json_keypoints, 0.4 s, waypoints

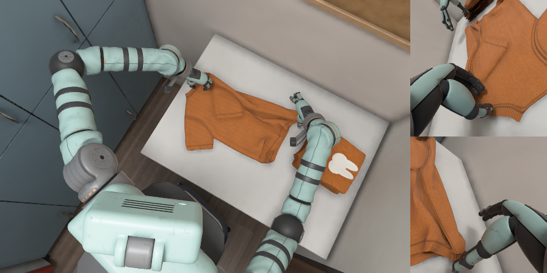R 638 -31 65, 16 11 -98, 57 80 18, 81, tips 13 -11 103, 18 90 104, 4 89 105. L 490 281 31, 0 1 -100, -62 78 0, 26, tips 12 -20 104, 18 -59 105, 3 -59 105. Base. Camera 174 -37 1146, 17 16 -97, 68 -74 0
{"right": {"points": [619.3, -44.2, 182.8, 609.3, -71.8, 56.1, 666.5, 9.0, 73.9], "thumb": [13.0, -11.0, 103.1], "index": [18.0, 89.5, 104.1], "middle": [3.7, 89.2, 105.3]}, "left": {"points": [489.6, 279.9, 151.0, 475.6, 298.8, 31.0, 504.6, 262.5, 30.9], "thumb": [12.4, -19.8, 104.3], "index": [17.7, -58.7, 105.4], "middle": [3.4, -58.8, 105.5]}, "base": [0.0, 0.0, 0.000]}

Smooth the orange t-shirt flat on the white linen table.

{"right": {"points": [619.1, -44.5, 182.7, 609.0, -72.1, 55.9, 666.2, 8.7, 73.7], "thumb": [12.8, -11.0, 103.5], "index": [18.0, 89.5, 104.3], "middle": [3.3, 89.3, 105.3]}, "left": {"points": [489.2, 256.3, 179.9, 470.6, 270.4, 60.0, 507.8, 243.3, 59.9], "thumb": [12.3, -20.0, 104.4], "index": [17.7, -58.6, 105.4], "middle": [3.4, -58.6, 105.4]}, "base": [0.1, 0.1, 0.000]}
